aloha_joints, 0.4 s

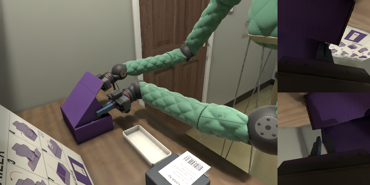R joints -2 40 -8 101 38 -19 2, 783 -452 104, 93 21 -31, -22 98 3, 16. L joints 35 -4 -76 76 -48 -89 94, 754 -250 97, 95 27 -16, -28 96 -5, 2. Torso joints 881. Base. Camera 804 375 451, -31 -85 -42, -93 36 -6
[0.608, -0.070, -1.327, 1.324, -0.841, -1.548, 1.637, 0.02, -0.038, 0.695, -0.139, 1.767, 0.661, -0.332, 0.043, 0.15, 0.881, 0.000, 0.000, 0.000]

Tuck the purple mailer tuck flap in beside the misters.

[0.609, -0.070, -1.327, 1.320, -0.842, -1.548, 1.639, 0.00, -0.072, 0.734, 0.049, 1.922, 0.782, -0.762, 0.401, 0.51, 0.881, 0.000, 0.000, 0.002]
